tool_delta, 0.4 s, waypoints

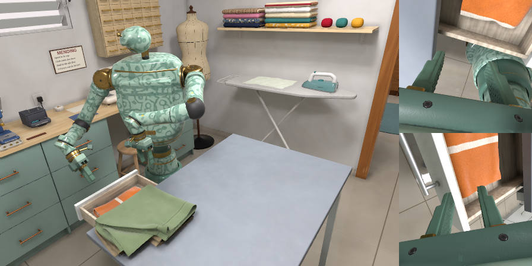R -558 739 1085, 54 78 -31, 60 -62 -51, 34. L -292 683 1142, 15 99 -4, -78 14 62, 57. Base. Camera 1598, -2 43 90, 100 5 0

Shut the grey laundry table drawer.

R536434503472494498500 L449445481500505500513 B500500500
